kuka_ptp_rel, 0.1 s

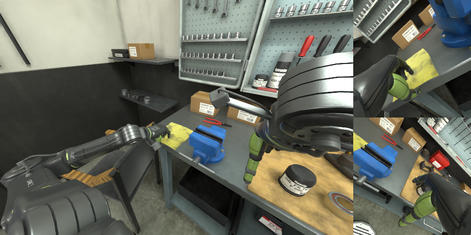R joints 123 15 -82 114 -90 98 -81, 360 23 1142, 0 0 -100, 100 0 0, 96, tips 15 -12 123, 21 106 124, 4 106 125, -13 107 122, -28 104 102. L joints -31 69 30 131 41 -51 40, 433 386 952, 37 1 -93, -93 -1 -37, 24, tips 15 -20 124, 15 -74 126, 6 -43 74, -10 -40 66, -21 -39 60. Torso joints 389. Camera 93 57 1381, 68 51 -52, 60 -80 0

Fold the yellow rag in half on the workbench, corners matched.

L: PTP_REL {A1 -0.31, A2 -0.97, A3 -1.18, A4 -0.36, A5 -1.52, A6 1.07, A7 -0.10}
L: GRIP(23.3)
